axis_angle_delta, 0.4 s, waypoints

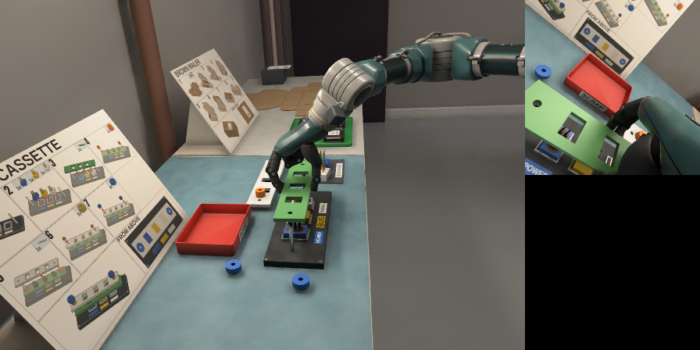R 607 -168 950, -1 0 -100, 100 -7 -1, 50, tips 15 13 124, 24 78 125, 7 78 125, -10 43 56, -22 42 51. Base. Camera 542 588 1325, 16 -90 -42, -99 -13 -9

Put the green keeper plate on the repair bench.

position: 1.9 -4.1 2.0; gripper: 3.6; thumb: 0.1 2.6 -0.5; index: -0.1 -1.3 -0.2; middle: -0.1 -1.3 -0.4; ring: 0.0 0.0 0.0; little: 0.1 -0.1 0.1
base: 0.0 0.0 0.0
